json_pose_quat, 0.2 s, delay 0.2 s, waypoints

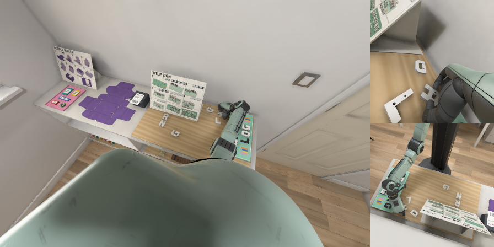R 732 206 15, 0 0 -100, 55 84 0, 19, tips 23 29 129, 23 82 131, 8 52 82, -13 49 73. Base. Head 41 58. Camera 82 45 843, 40 34 -85, 65 -76 0
{"arm": {"position": [0.732, 0.206, 0.015], "rotation": [0.000, 0.287, 0.958, 0.000], "gripper": 0.019, "thumb": [0.023, 0.029, 0.129], "index": [0.023, 0.082, 0.131], "middle": [0.008, 0.052, 0.082], "ring": [-0.013, 0.049, 0.073]}, "base": [0.000, 0.000, 0.000], "head": [0.708, 1.018]}

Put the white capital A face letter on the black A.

{"arm": {"position": [0.725, 0.200, 0.055], "rotation": [0.001, 0.288, 0.958, 0.000], "gripper": 0.005, "thumb": [0.023, 0.037, 0.126], "index": [0.024, 0.072, 0.127], "middle": [0.008, 0.052, 0.077], "ring": [-0.013, 0.050, 0.069]}, "base": [0.001, 0.000, 0.000]}
